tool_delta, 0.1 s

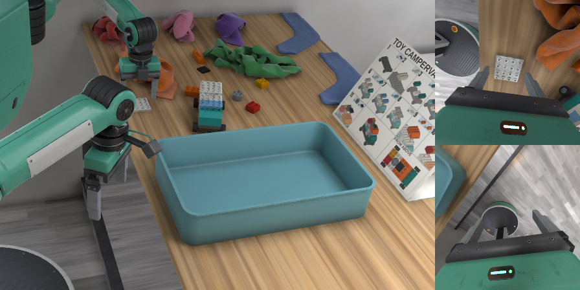R -128 799 948, 0 100 0, -28 0 -96, 110. L -134 991 1631, -1 100 0, 95 1 31, 80. Base. Camera 1025, 6 57 82, 99 -10 0

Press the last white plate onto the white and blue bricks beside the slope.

R500500500500500500500 L501500516500500500500 B500500500
